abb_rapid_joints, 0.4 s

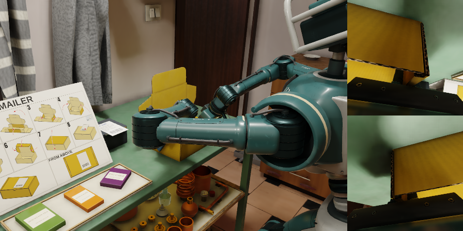R joints 90 33 -105 109 53 -70 85, 516 -104 787, 52 1 -85, -2 100 0, 10. L joints 86 35 -100 107 51 -72 81, 530 117 788, 53 0 -85, -1 100 0, 10. Torso joints 266. Base. Camera -204 896 1359, 61 -70 -38, -75 -66 2
T_ROB_R: MoveAbsJ [90.4,33.4,-105.0,108.8,53.3,-70.0,84.7], vmax, fine, tool0;
T_ROB_R: g_MoveTo 9.7;
T_ROB_L: MoveAbsJ [86.4,35.0,-100.0,106.7,51.4,-72.0,81.5], vmax, fine, tool0;
T_ROB_L: g_MoveTo 10.0;
Set_torso [265.9];
Set_base [0.0,0.0,0.0];

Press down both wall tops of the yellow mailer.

T_ROB_R: MoveAbsJ [89.2,31.9,-106.6,107.5,51.2,-70.8,85.1], vmax, fine, tool0;
T_ROB_R: g_MoveTo 8.8;
T_ROB_L: MoveAbsJ [85.2,33.5,-101.6,105.3,49.2,-72.5,81.5], vmax, fine, tool0;
T_ROB_L: g_MoveTo 8.9;
Set_torso [263.6];
